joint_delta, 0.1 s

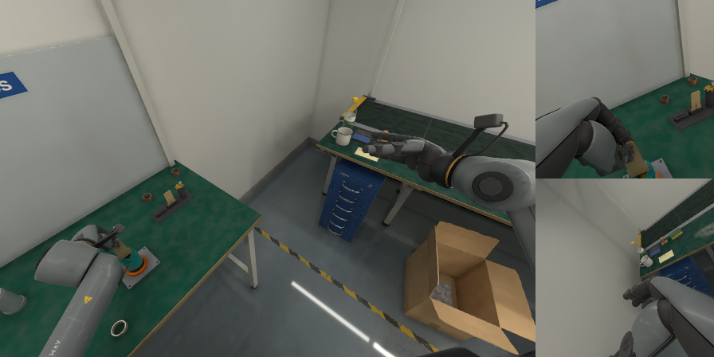R joints -21 44 36 129 -107 53 -93, 487 -316 438, 63 76 -20, 68 -65 -34, 96, tips 17 -13 122, 29 106 123, 6 107 125, -18 107 121. L joints -13 30 -8 120 -6 -67 72, 510 363 164, 29 -12 -95, -69 -71 -13, 0, tips 17 -40 122, 24 -52 125, 6 -53 124, -14 -43 57. Torso joints 768. Base. Head -10 45. Camera 130 -14 726, 70 -12 -70, -17 -99 0

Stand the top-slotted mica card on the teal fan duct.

R500500500500500500499500 L502495494501479491508500t503482493i499512495m500506497r500500500 B500500500
